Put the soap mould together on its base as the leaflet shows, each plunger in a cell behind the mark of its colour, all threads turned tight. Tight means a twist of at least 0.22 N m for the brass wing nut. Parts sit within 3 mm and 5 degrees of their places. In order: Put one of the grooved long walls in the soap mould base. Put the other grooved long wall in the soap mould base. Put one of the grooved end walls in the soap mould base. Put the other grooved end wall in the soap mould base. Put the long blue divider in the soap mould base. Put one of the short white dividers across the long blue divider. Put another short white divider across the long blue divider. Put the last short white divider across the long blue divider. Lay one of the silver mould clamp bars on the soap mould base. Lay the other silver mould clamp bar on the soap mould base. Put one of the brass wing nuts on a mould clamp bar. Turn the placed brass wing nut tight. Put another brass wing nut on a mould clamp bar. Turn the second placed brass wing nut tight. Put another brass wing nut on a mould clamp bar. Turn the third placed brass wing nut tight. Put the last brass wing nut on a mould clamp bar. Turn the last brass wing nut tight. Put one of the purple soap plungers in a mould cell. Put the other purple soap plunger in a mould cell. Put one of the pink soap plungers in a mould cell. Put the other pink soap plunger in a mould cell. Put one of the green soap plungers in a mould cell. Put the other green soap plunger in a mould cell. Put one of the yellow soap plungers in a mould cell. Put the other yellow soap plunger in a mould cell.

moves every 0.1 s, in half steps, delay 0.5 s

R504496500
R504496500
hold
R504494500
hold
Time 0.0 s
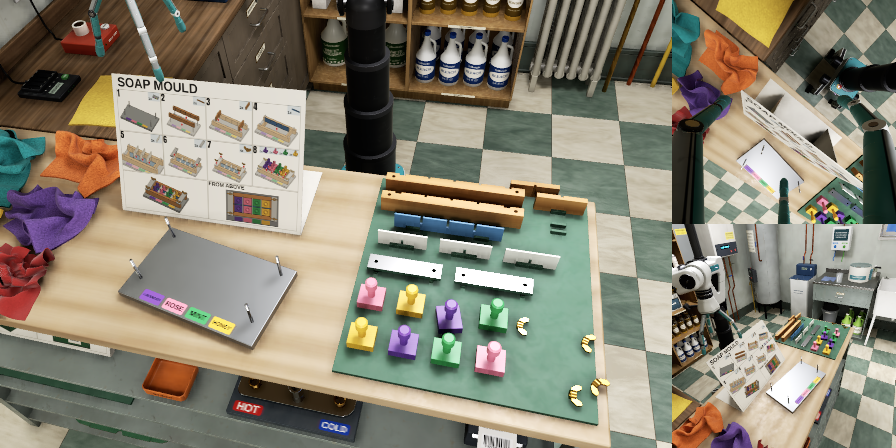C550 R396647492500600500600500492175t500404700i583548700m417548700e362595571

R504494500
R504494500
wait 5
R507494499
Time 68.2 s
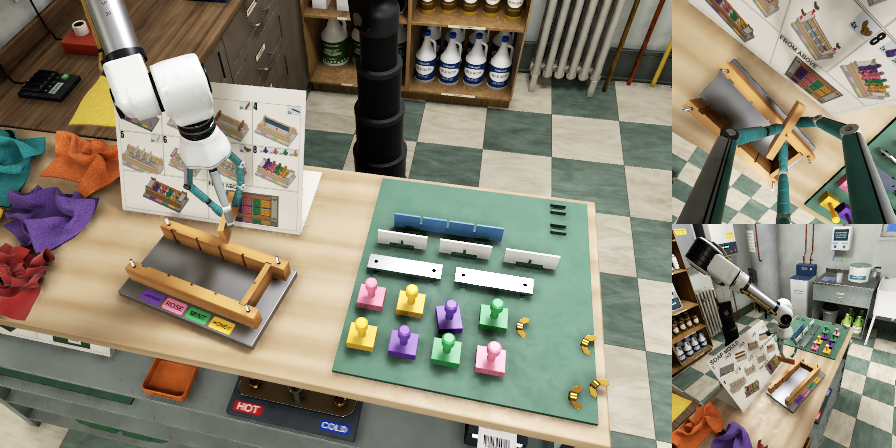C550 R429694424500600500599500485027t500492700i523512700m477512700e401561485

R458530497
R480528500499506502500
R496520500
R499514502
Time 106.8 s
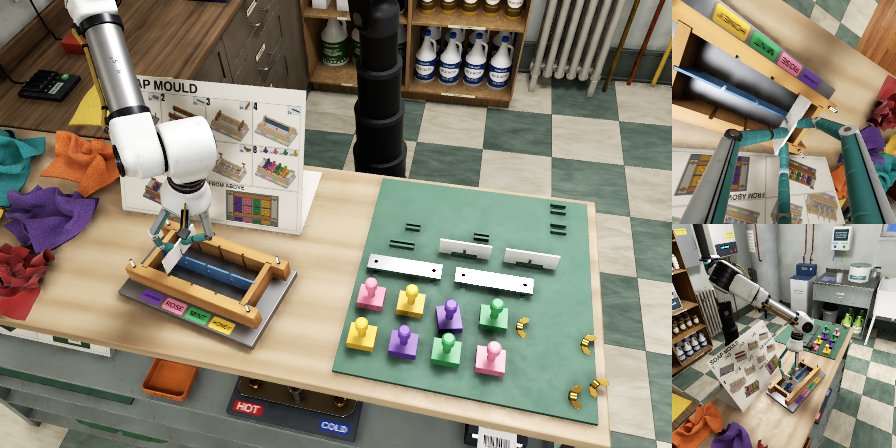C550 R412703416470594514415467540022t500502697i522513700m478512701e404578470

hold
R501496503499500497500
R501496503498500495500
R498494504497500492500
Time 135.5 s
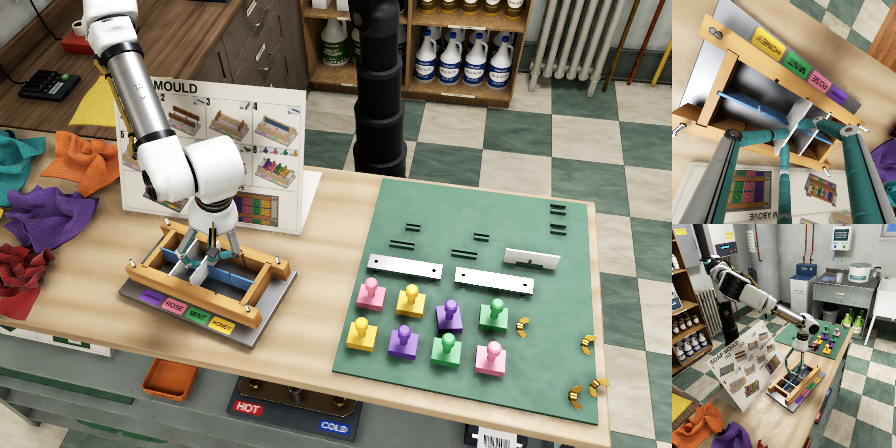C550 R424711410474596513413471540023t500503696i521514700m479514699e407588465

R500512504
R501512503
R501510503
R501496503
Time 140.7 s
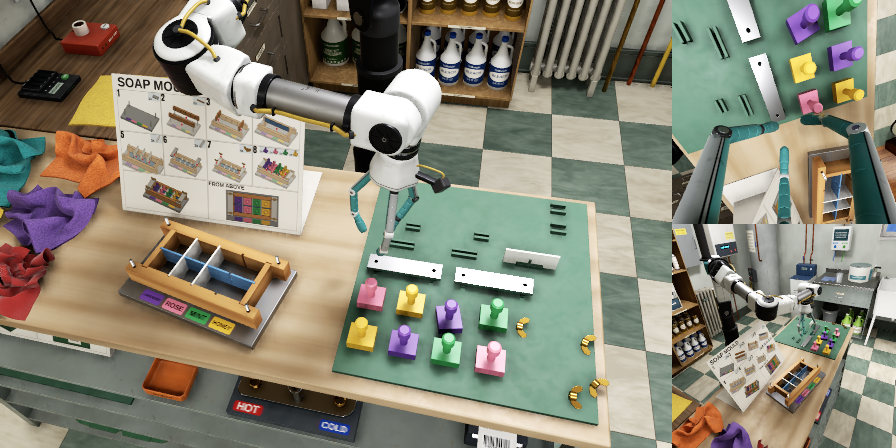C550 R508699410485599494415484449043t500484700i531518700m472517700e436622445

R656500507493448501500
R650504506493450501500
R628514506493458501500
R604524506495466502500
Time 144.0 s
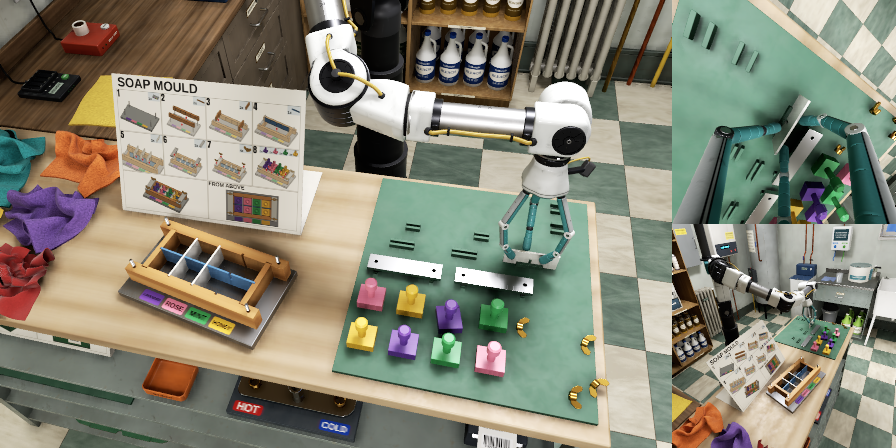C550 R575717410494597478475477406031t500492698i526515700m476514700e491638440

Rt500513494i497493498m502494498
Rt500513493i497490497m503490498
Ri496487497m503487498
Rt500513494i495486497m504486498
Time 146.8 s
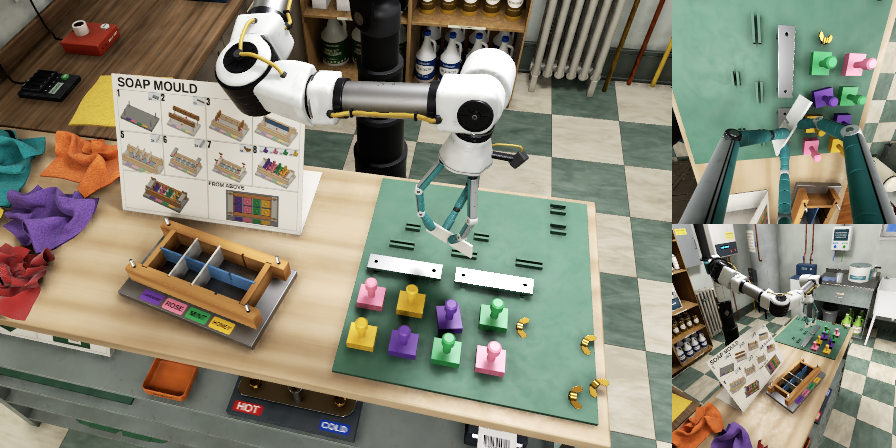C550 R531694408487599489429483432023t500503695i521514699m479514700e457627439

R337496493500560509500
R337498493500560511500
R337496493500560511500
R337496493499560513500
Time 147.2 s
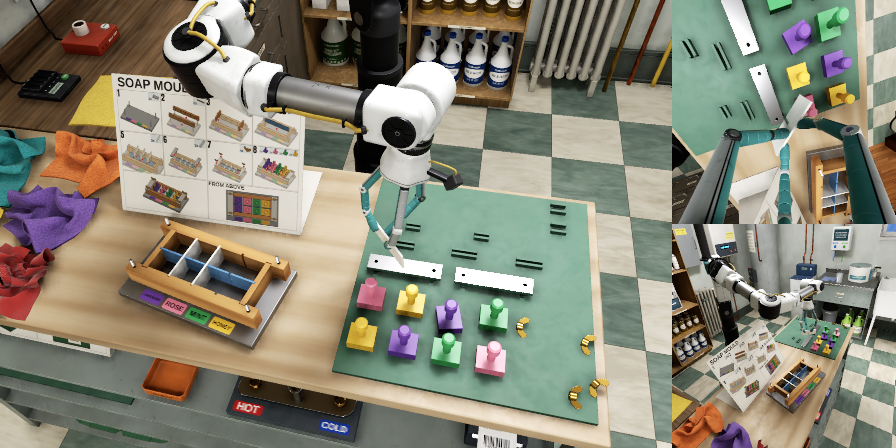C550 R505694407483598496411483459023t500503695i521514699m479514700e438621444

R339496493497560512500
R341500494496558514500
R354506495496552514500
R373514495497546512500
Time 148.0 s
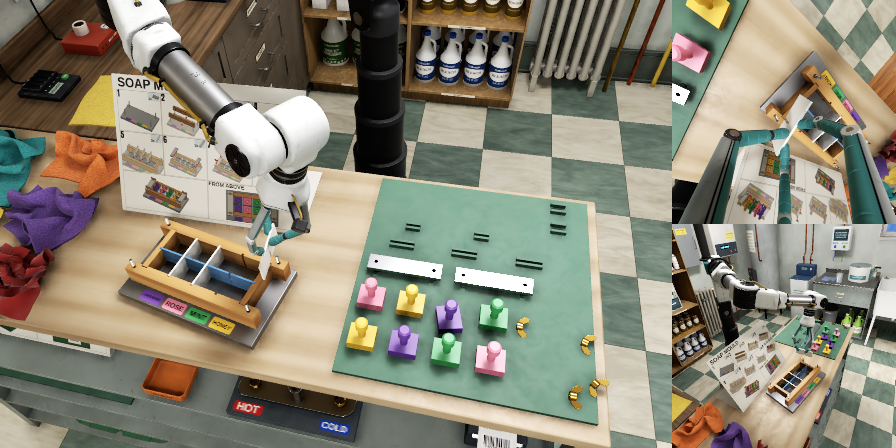C550 R453694405474596510406472522023t500503695i521514699m479514700e413599458

R492522503
R498514504
R501508503
hold
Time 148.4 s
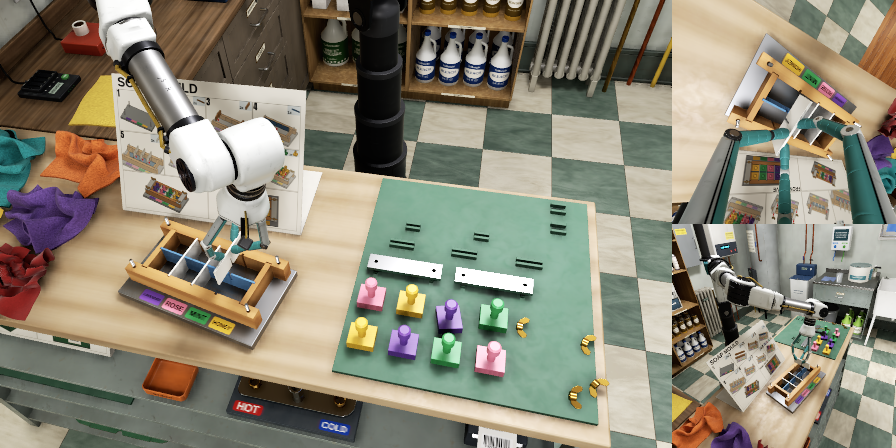C550 R437698404471595514414468539023t500503695i521514699m479514700e410594461

R501500503
hold
hold
R500498504499500497500
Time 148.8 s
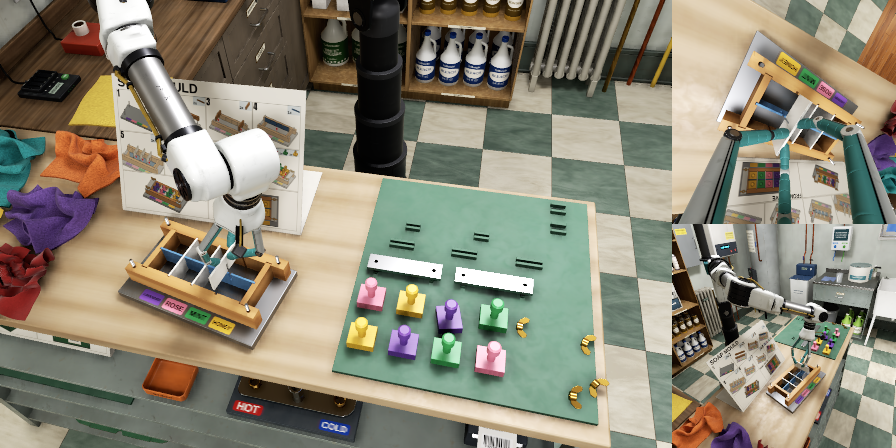C550 R436702404471595514415467541023t500503695i521514699m479514700e410595461

R500500504498500495500
R498502504497502492500
R498502504497502492500
hold
hold
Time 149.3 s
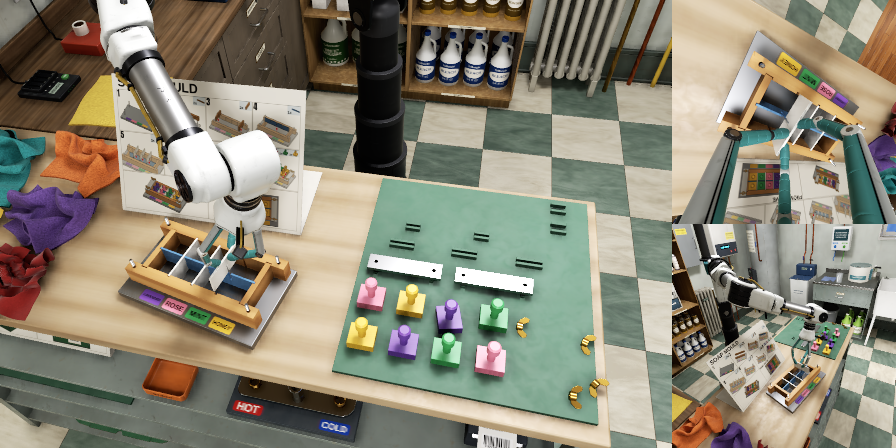C550 R436703404471595514415467541023t500503695i521514699m479514700e410595461

R501498503498500499500
hold
hold
hold
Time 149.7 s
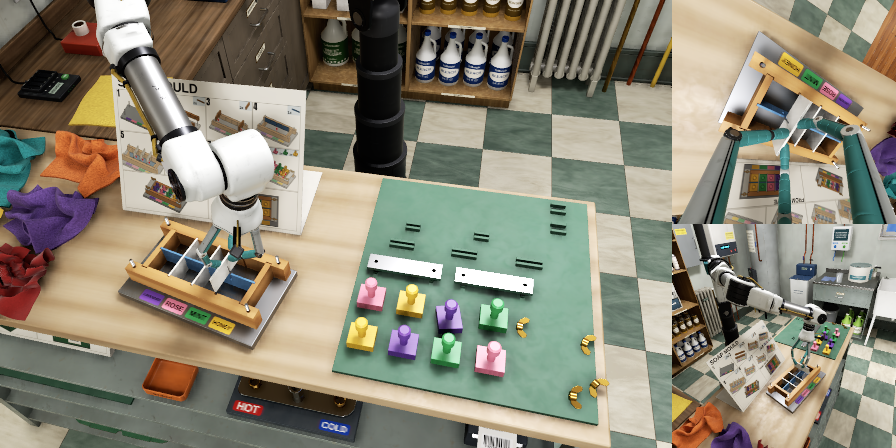C550 R436704404474596513414471542023t500503695i521514699m479514700e410593462

hold
R500502504500498500500
R500506504
R500510504
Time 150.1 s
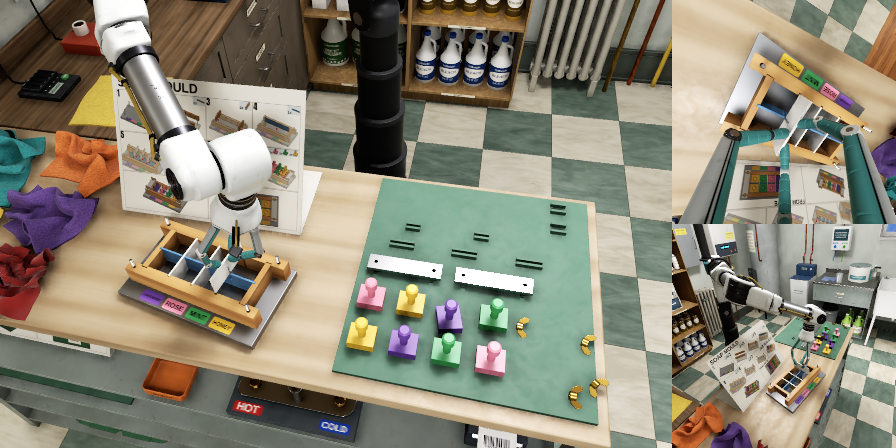C550 R436704404475596512414472542023t500503695i521514699m479514700e409593462

R501510503
R501510503
R501510503
R501512503
R501512503
R501512503
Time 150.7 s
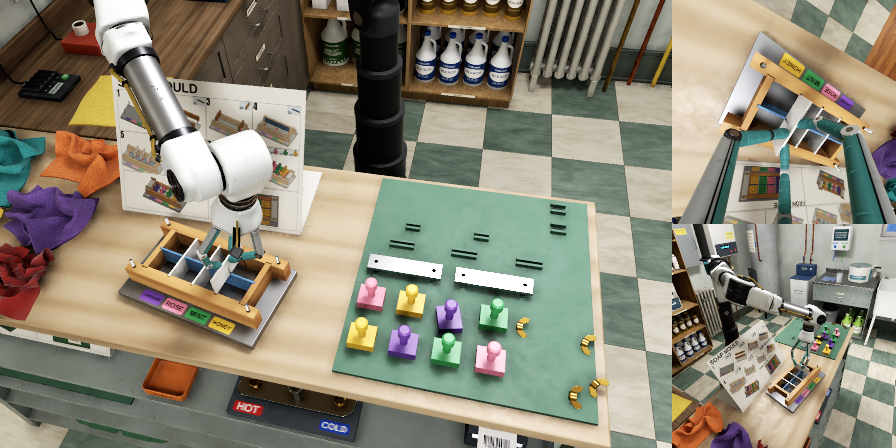C550 R436705404475596512413472541023t500503695i521514699m479514700e409593462

R501512503
R501512503
R501512503
R501512503
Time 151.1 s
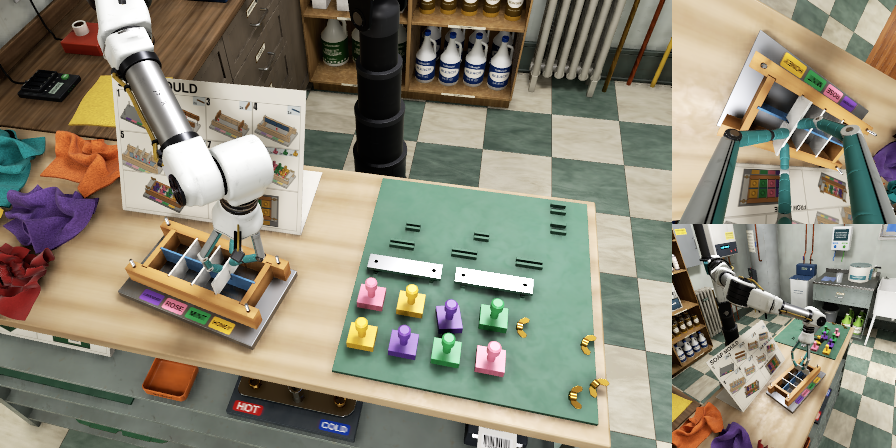C550 R436707404475596512413472541023t500503695i521514699m479514700e410594461

R500512504
R500510504
R501510503
R501510503
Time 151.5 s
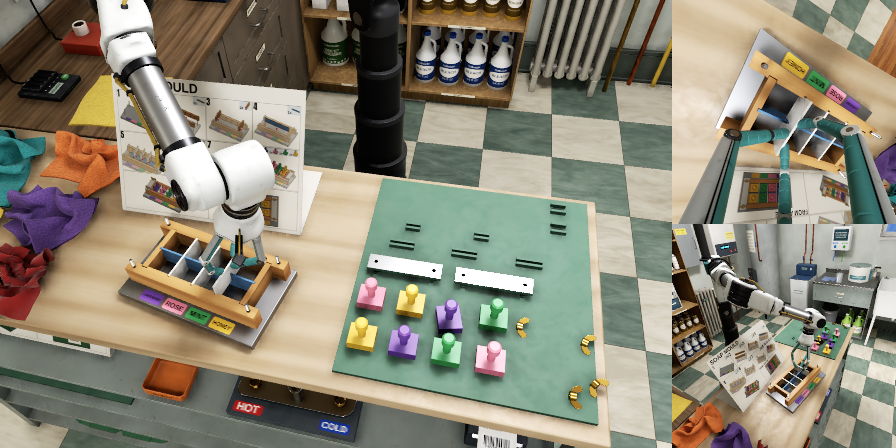C550 R436709404475596512413472541023t500503695i521514699m479514700e410596461

R503512503
R503512503
R503512503
R501510503
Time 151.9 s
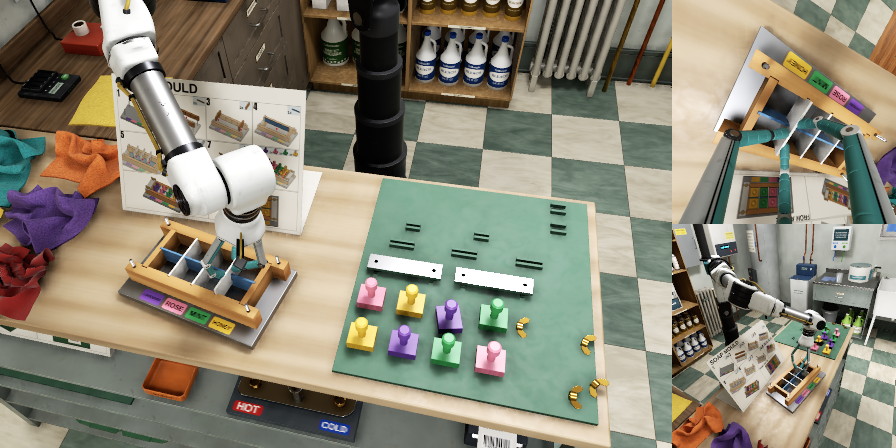C550 R436712404475596512413472541023t500503695i521514699m479514700e411597460

R501508503
R501496503
hold
hold
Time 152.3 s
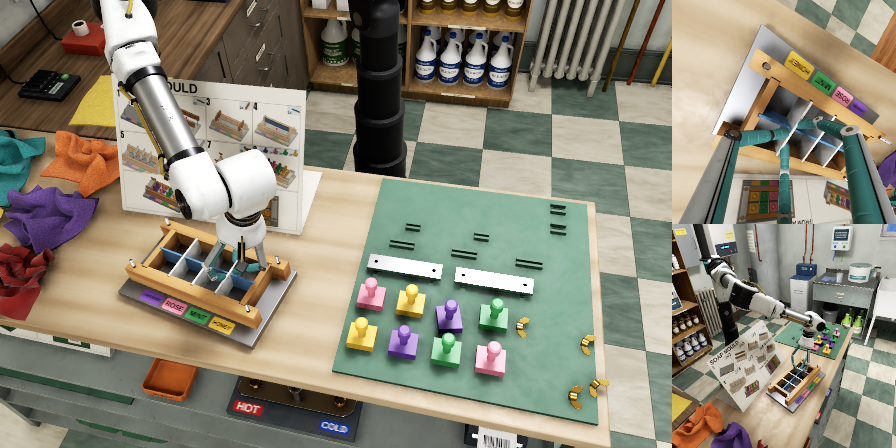C550 R436714404475596512413472541023t500503695i521514699m479514700e411598460

hold
hold
hold
Rt500490502i509505500m492505500
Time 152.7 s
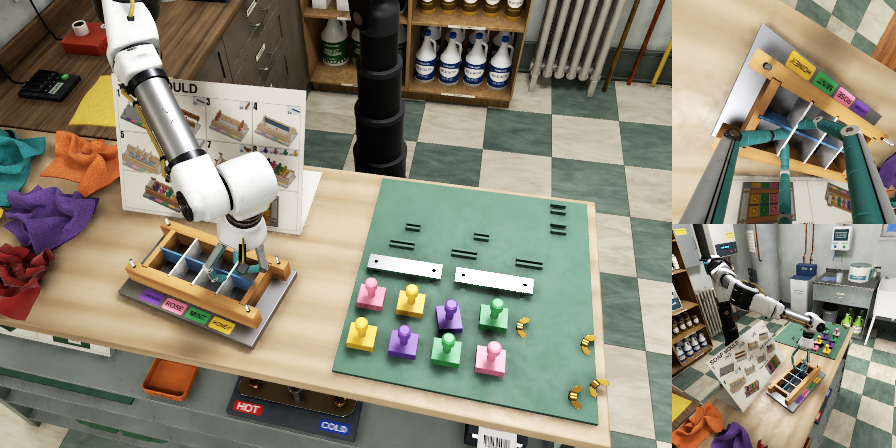C550 R436715404474596512413472541023t500503695i521514699m479514700e411599460

hold
Rt500490503i509505500m491505500
Rt500490502i505503500m491505500
Rt500491501i501501500m490504500
Rt500491501i499499500m490504501
Rt500491501i498499500m491502502
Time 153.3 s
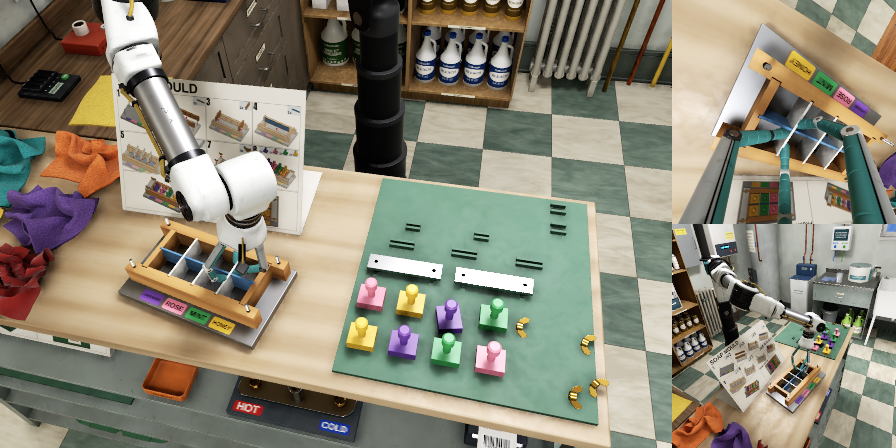C550 R436715404475596512413472541024t500502695i522515699m478514700e411599460

Rt500490501i498499500m493500502
Rt500491500m494498502
Rt500490500m495498502
Rt500489501
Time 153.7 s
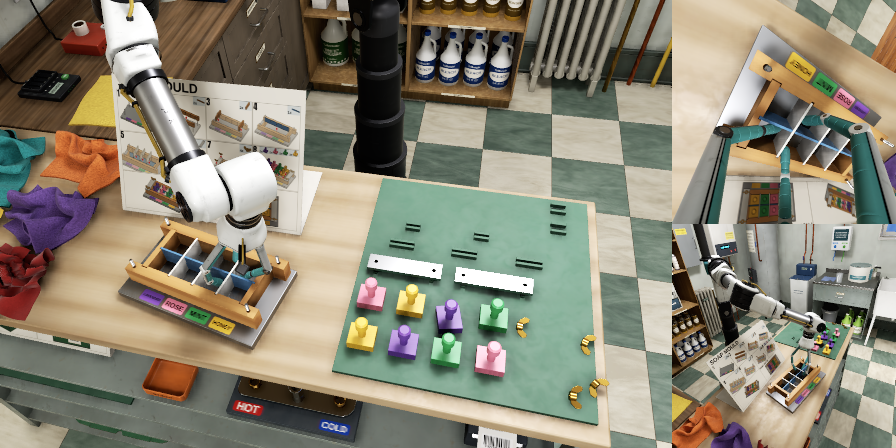C550 R436715404475596512413472541042t500486699i531520699m473518699e411599460

Rt500487501m495501501
Rt500485502m495504501
R507500505t500485502m494507500
Rt500485502m494509499
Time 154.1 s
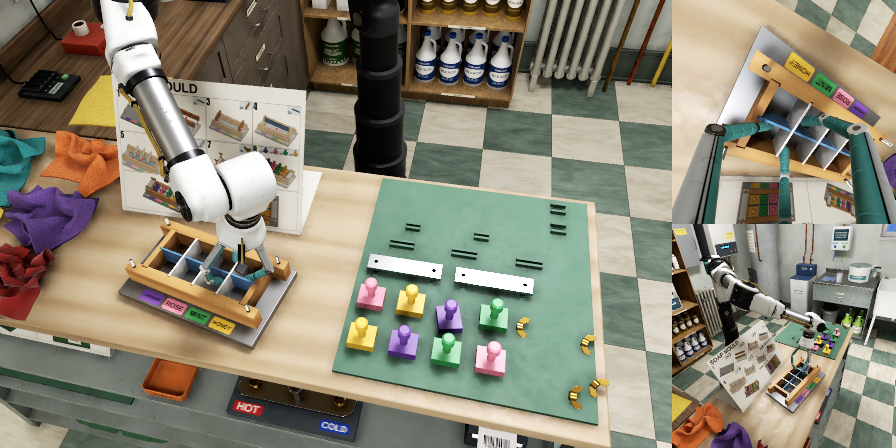C550 R435715404475596512413472541047t500477699i529519699m473516700e411598460

R509500504t500485502m495508499
R509496504t500485502m495504499
R509486504t500485502m495499501
R509472504t500485502m496493502
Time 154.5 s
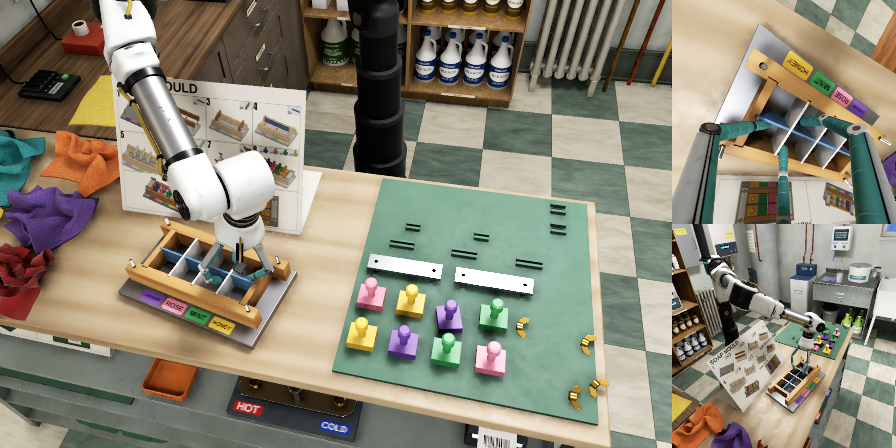C550 R435714404475596512413472541049t500472699i529518699m473515700e411598460

R510452502t500486501m499489502
R514434502499504502500m501488501
R529428504496512500500t500492499m505497500
R550430506492522499500t500495498m503504499
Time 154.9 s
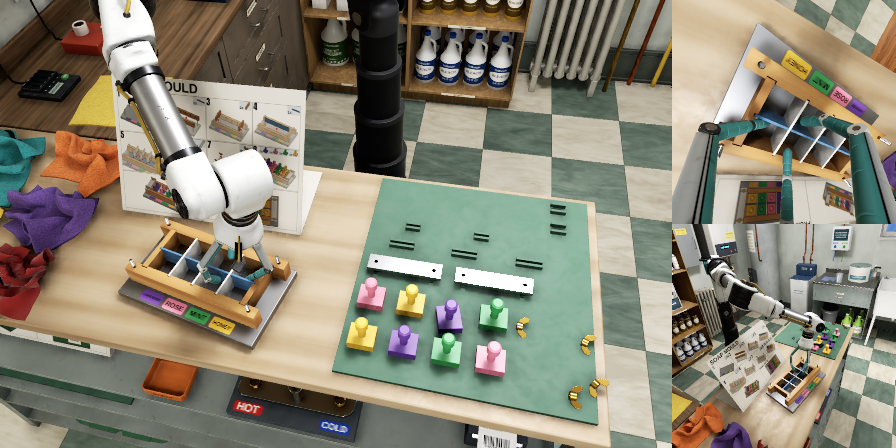C550 R434714404475596512413472542055t500470700i529518699m472523699e411597460

R578446512488538497500i501500500m501506499
R607462514485552495500t500501499
R634478517481564494500t500502500
R652488516479574493500m499501500
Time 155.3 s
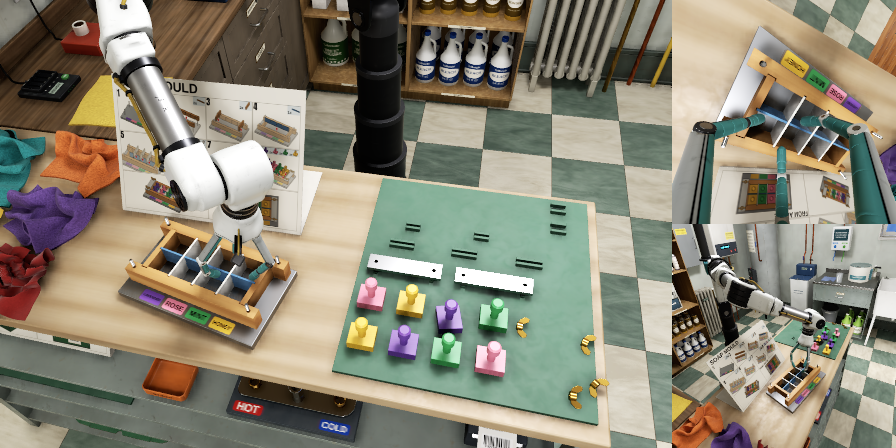C550 R435709405475596512414472542060t500458701i529518699m469511701e410595461

R664494519479578493500i501499501
R666496520480580491500
R668496519482582490500
R668496519483582488500
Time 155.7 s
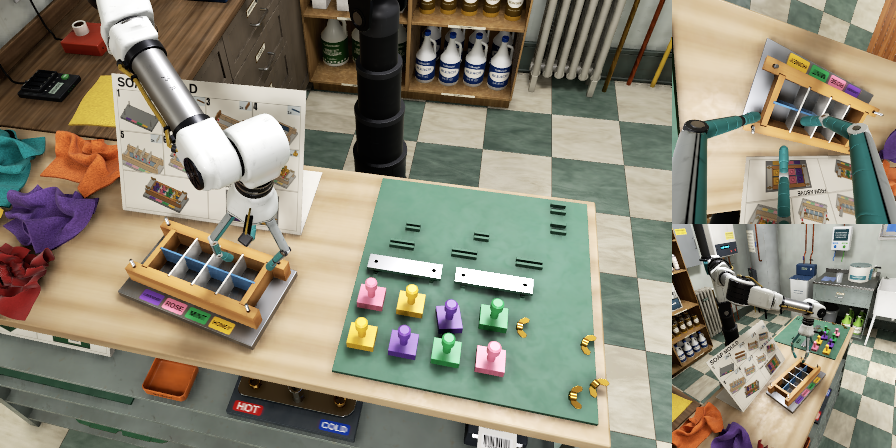C550 R446700406478597511422476557063t500453699i530518699m472516700e410593461

R666498520485582489500
R662500518486580487500
R647508518488574488500
R625520517491562490500
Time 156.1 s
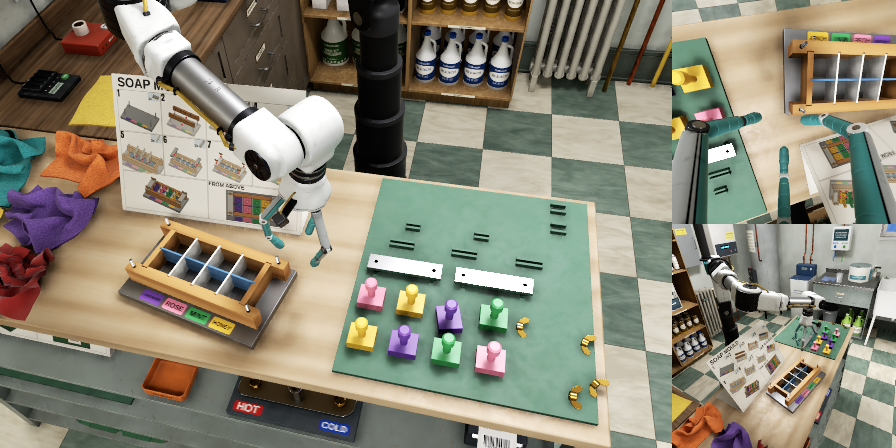C550 R471699407485599507451486586063t500455699i531518700m471517700e415603456

R592536514495546491500
R563550510496532494500e536536492
R534558506
R515556505
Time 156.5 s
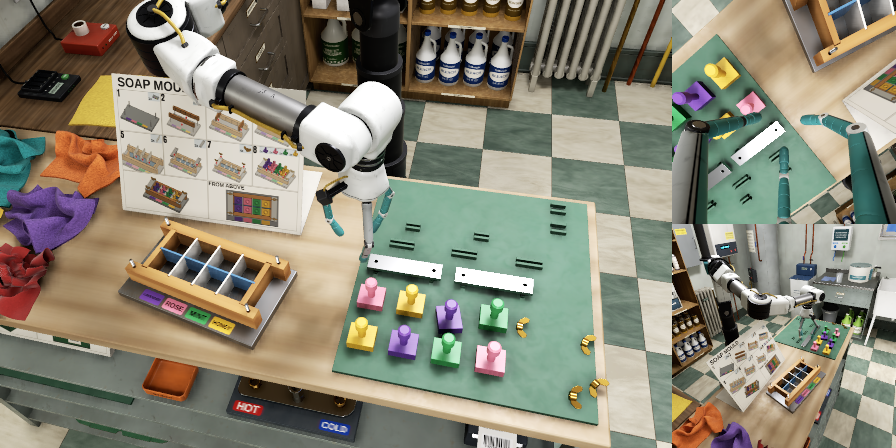C550 R498699409493600503493496600063t500455699i531518700m471517700e426616450

R505546504
R501532503
R499518502
R501506503
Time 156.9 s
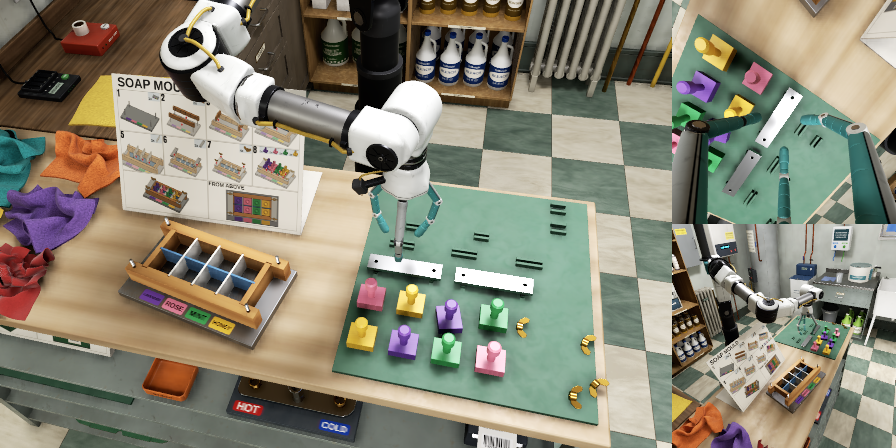C550 R516704411499600501522500598063t500455699i531518700m471517700e436625447

hold
hold
hold
R499502502
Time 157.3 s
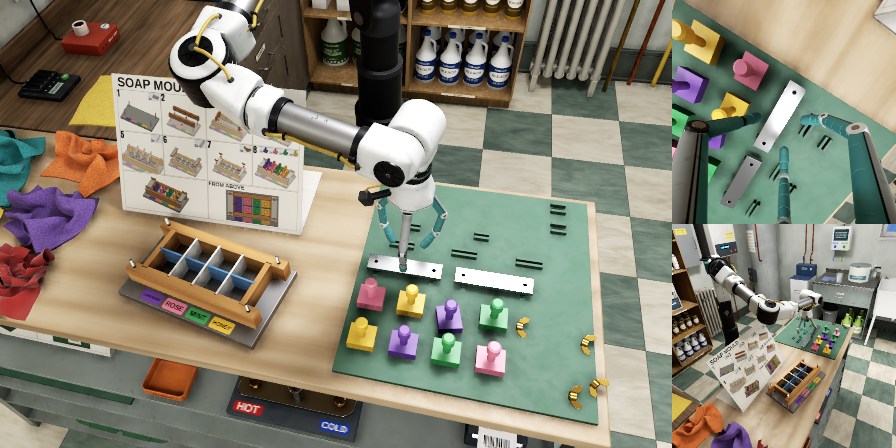C550 R518712411499600500525500597063t500455699i531518700m471517700e437628447

R499510502500502500500
R498522504
R498530504
R498534504
R498532499499500497500
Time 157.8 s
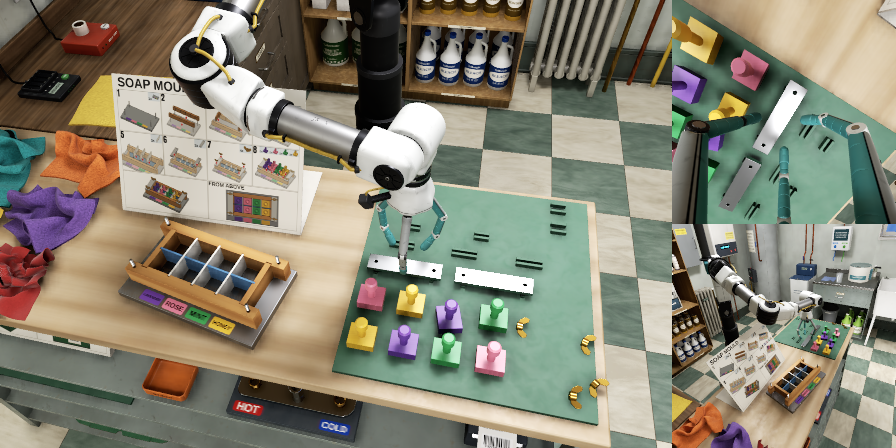C550 R518713411499600500525500597063t500455699i531518700m471517700e437629447

R499524497
R498514495
hold
R499500497
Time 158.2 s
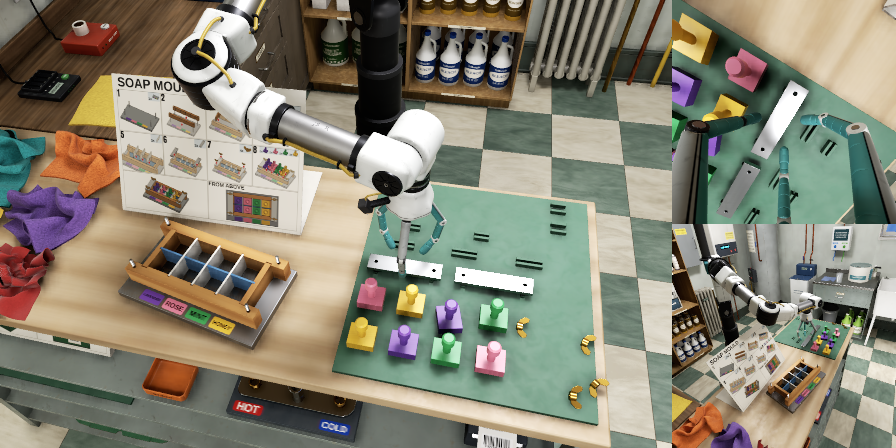C550 R518717411499600500526500597063t500455699i531518700m471517700e438630447

R498498499
hold
hold
hold
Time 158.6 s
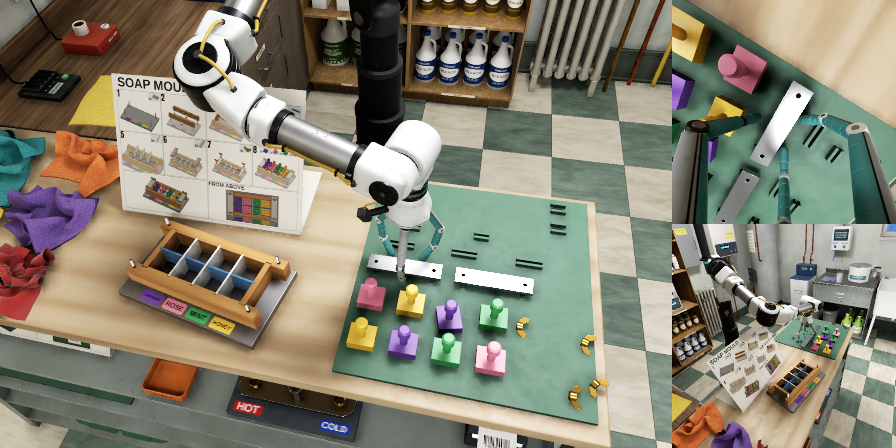C550 R517721410501600500526500597063t500455699i531518700m471517700e438631448

Rt500510501i498499500
Rt500508501
Rt500509501
Rt500509500
Rt500510500
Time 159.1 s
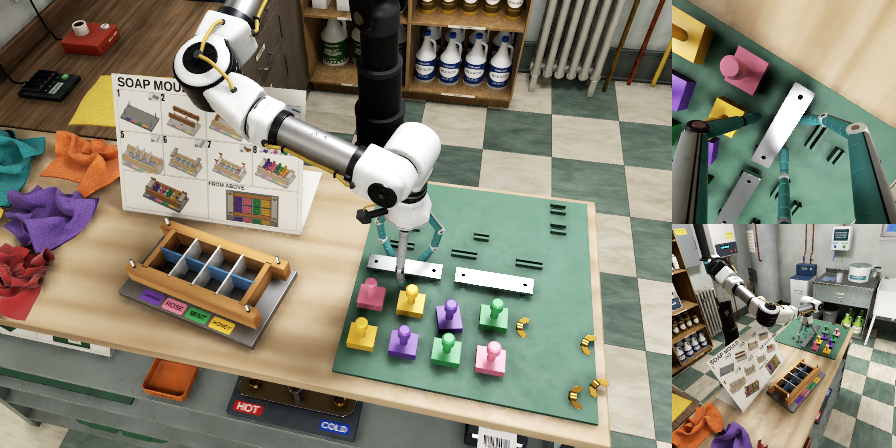C550 R517721410501600500526500597063t500455699i531518700m471517700e438631448

Rt500510500
Rt500510499
Rt500511498i500499499m500499499
Rt500513497m500497499
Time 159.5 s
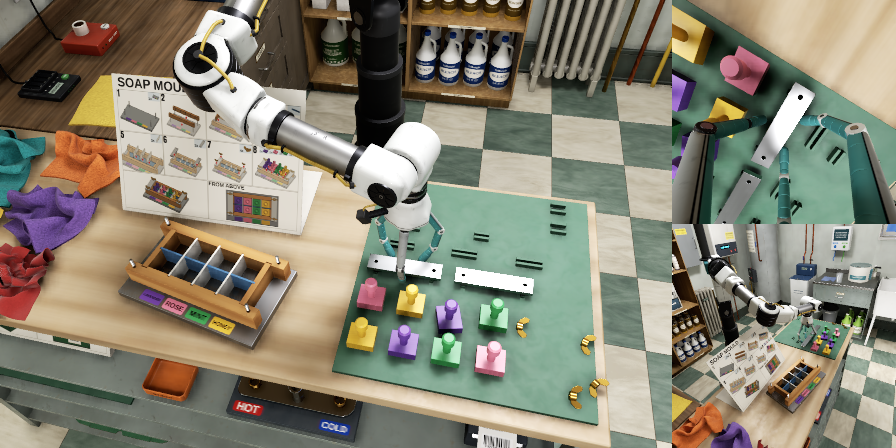C550 R517721410501600500526500597056t500464700i529517700m471517700e438631448

Rt500514497i500495498m500494499
Rt500514496i500491498m500491499
Rt500514496i499488499m501488499
Ri498487499m503487499
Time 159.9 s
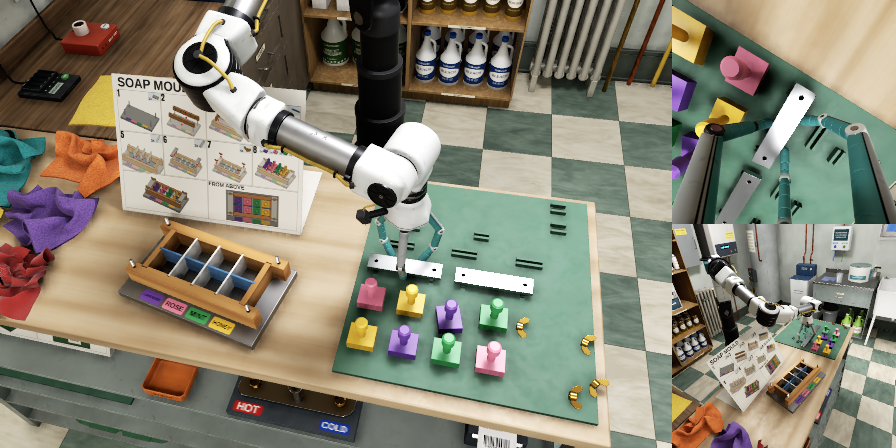C550 R517721410501600500526500597050t500475701i529518700m471518700e438631448

hold
hold
R501490503
R500482504
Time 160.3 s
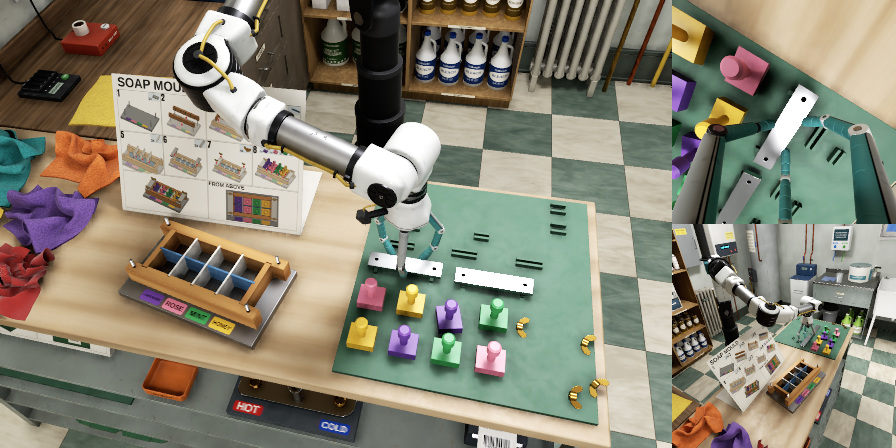C550 R517721410501600500526500597049t500478700i529520699m471520699e438631448

R501468503
R501452503
R501434503
R498422504
R488418502499494502500
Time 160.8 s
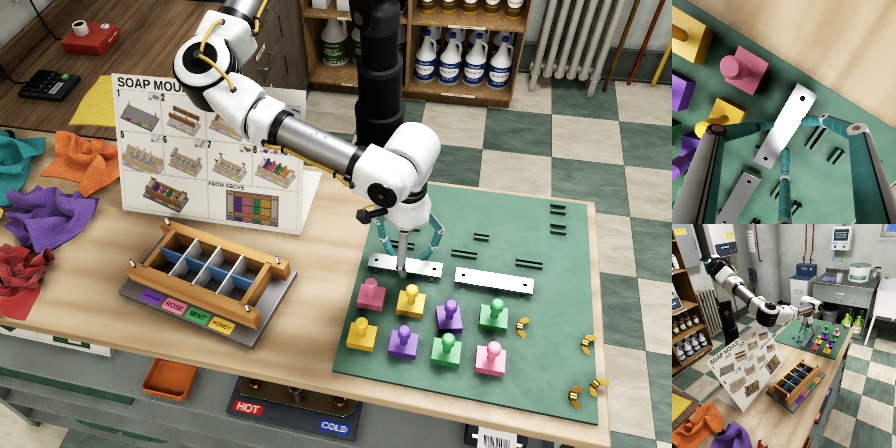C550 R517721410501600500526500597048t500477700i529518699m471518700e438631448

R473424497499484502500
R448436490500468500500
R419452486502452501500
R389468480502436501500
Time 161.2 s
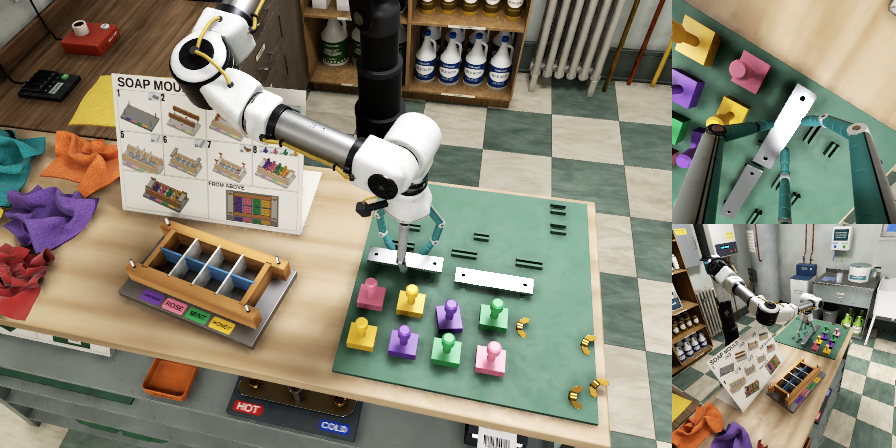C550 R517715410501600500526500597048t500477700i529518699m471518700e437629447

R367482475500422500500
R352490470500414500500
R343494469500410500500
R342494468500408500500
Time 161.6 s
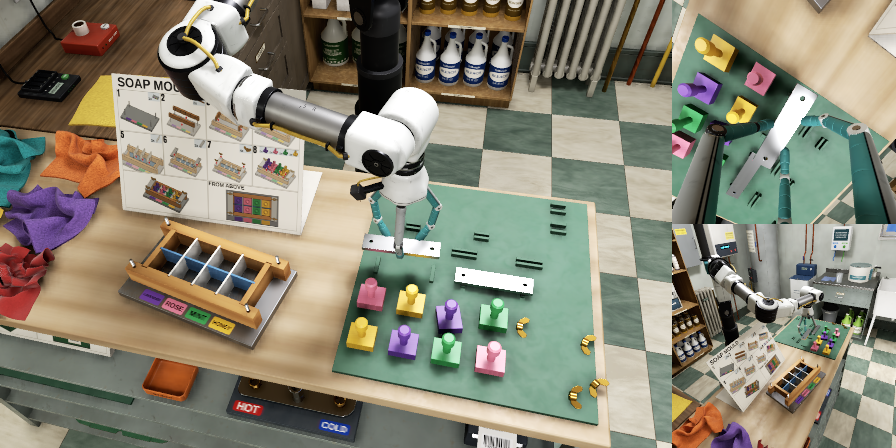C550 R514704409500600499519501598048t500477700i529518699m471518700e433623447

R342494466500406500500
R346494468498408499500
R354496469498414499500
R376498474497426501500
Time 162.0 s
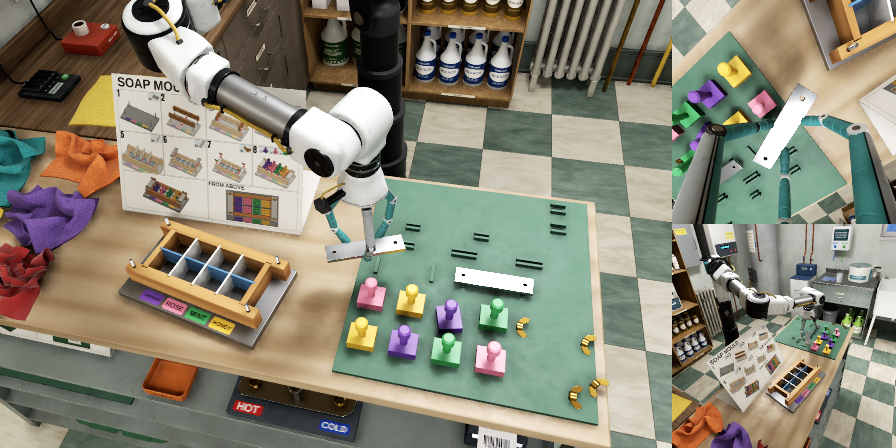C550 R494700405500600500481500598048t500477700i529518699m471518700e421611453

R400500480497440501500
R433504488497458501500
R459506495500474500500
R478506499
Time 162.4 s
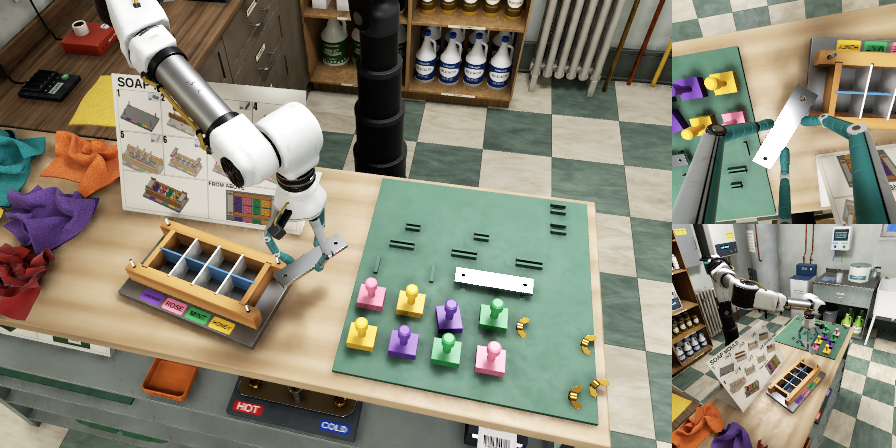C550 R469700399500600501435500576048t500477700i529518699m471518700e411596460

R493506501
R499504502
R501502503
hold
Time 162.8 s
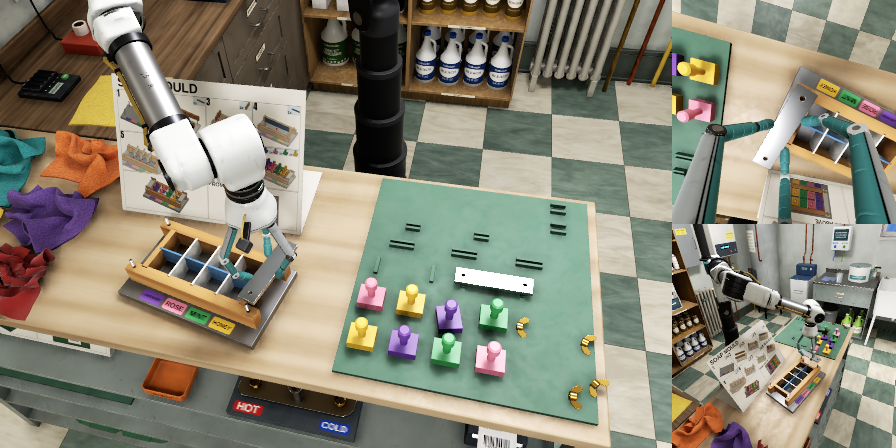C550 R452701396500600500413500549048t500477700i529518699m471518700e408587464

hold
hold
hold
R501500503
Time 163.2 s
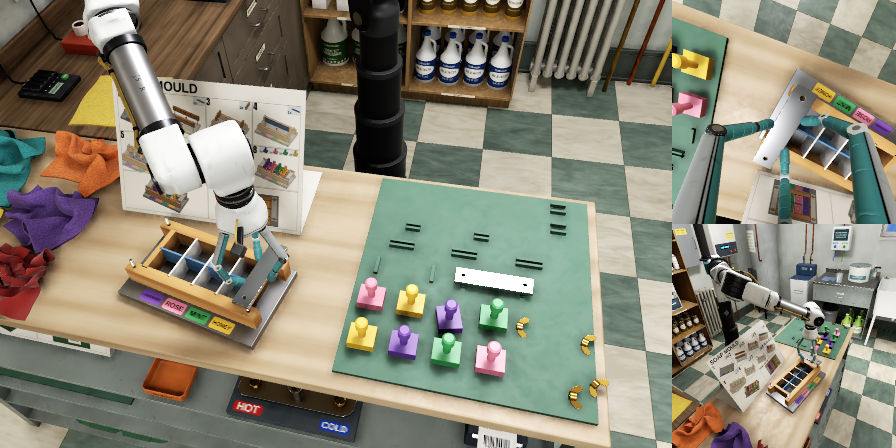C550 R449702395500600500410500544048t500477700i529518699m471518700e408587464

R499502502500498500500
R499508502
R499510502
R500512504
R500510504
R500510504
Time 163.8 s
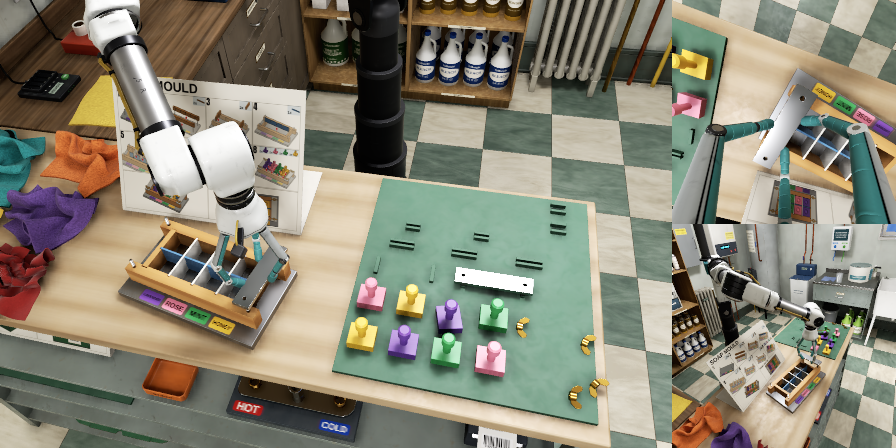C550 R449703395500600500410500544048t500477700i529518699m471518700e408588463

R501512503
R501512503
R501512503
R501512503
